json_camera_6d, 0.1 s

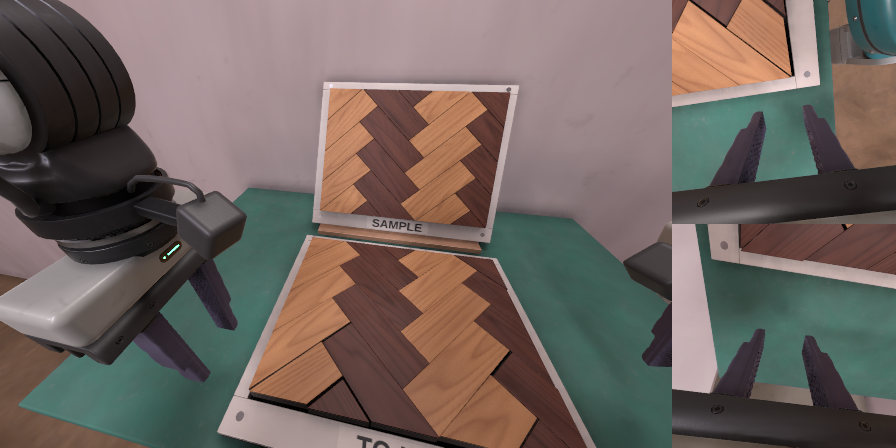R 350 161 221, 34 79 51, 19 -59 79, 45. L -144 138 258, 0 80 61, -19 59 -78, 45. Base. Camera 373, 0 -80 -60
{"right": {"position": [0.350, 0.161, 0.221], "rotation": [-0.923, 0.170, 0.346, 0.185, -0.591, 0.785], "gripper": 0.045}, "left": {"position": [-0.144, 0.138, 0.258], "rotation": [0.981, 0.118, -0.152, -0.192, 0.594, -0.781], "gripper": 0.045}, "base": [0.000, 0.000, 0.000]}

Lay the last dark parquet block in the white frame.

{"done": true}
